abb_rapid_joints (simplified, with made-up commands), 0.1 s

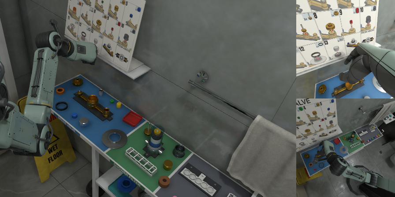R joints -44 26 101 -30 -83 84, 637 419 308, 37 53 -76, 82 -57 0, 21, tips 20 28 149, 20 84 150, 8 52 89, -14 49 80. Torso joints 707. Camera 7 -450 988, 61 47 -64, 68 -72 12
MoveAbsJ [-44.4,26.2,101.2,-30.1,-83.1,84.5], v10, fine, tool0;
g_MoveTo 20.8;
Set_thumb [19.6,28.3,148.6];
Set_index [20.0,84.4,150.3];
Set_middle [7.9,52.1,89.4];
Set_ring [-13.7,48.9,79.9];
Set_torso [707.2];

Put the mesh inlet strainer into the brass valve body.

MoveAbsJ [-44.5,26.5,101.6,-30.1,-83.6,84.1], v200, fine, tool0;
g_MoveTo 21.3;
Set_thumb [19.6,28.2,148.6];
Set_index [20.1,84.2,149.6];
Set_middle [8.5,52.3,89.8];
Set_ring [-13.7,49.0,80.0];
Set_torso [682.0];
